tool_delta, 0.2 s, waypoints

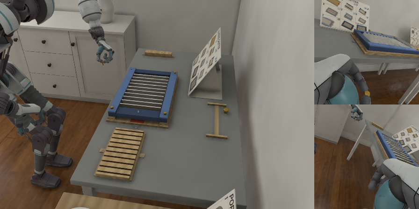R -548 854 978, 1 100 0, 61 0 79, 29, tips 24 24 134, 24 93 136, 9 55 93. L -363 927 1738, -22 67 -71, -95 1 30, 1, tips 24 -42 134, 27 -71 136, 9 -56 79. Base. Camera 1736, 0 59 81, 100 0 0

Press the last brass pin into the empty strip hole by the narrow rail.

R500500476500500500501t500500500i500501500m500500499 L519500483500500500499t501495497i501506497m500500500 B500500500
